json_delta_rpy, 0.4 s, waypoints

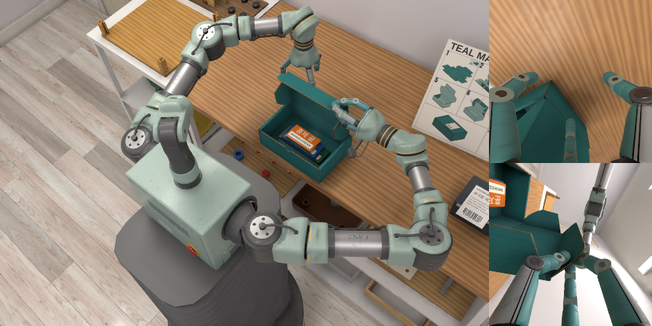R 480 -110 253, 3 100 1, 14 -1 99, 0, tips 0 -9 146, 4 7 146, -5 2 146. L 603 101 127, 0 0 -100, 100 -2 0, 109, tips 0 63 147, 54 -31 147, -54 -31 147. Base. Camera -287 -612 1346, 35 44 -83, 66 -74 -12

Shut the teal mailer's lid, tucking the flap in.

{"right": {"position": {"x": -15.5, "y": -1.9, "z": -23.9}, "rotation": {"roll": -1.3, "pitch": -20.8, "yaw": 0.4}, "grip": 0.11, "thumb": {"thumb_x": 0.0, "thumb_y": 16.0, "thumb_z": -9.0}, "index": {"index_x": -20.1, "index_y": -16.8, "index_z": -17.0}, "middle": {"middle_x": 23.2, "middle_y": -12.9, "middle_z": -18.2}}, "left": {"position": {"x": -3.5, "y": -107.0, "z": -34.4}, "rotation": {"roll": 0.0, "pitch": -0.3, "yaw": 0.0}, "thumb": {"thumb_x": 0.0, "thumb_y": 0.2, "thumb_z": 0.0}, "index": {"index_x": 0.4, "index_y": -0.1, "index_z": -0.1}, "middle": {"middle_x": -0.4, "middle_y": -0.1, "middle_z": 0.0}}, "base": {"forward": 0.0, "left": -0.1, "turn_left": 0.0}}
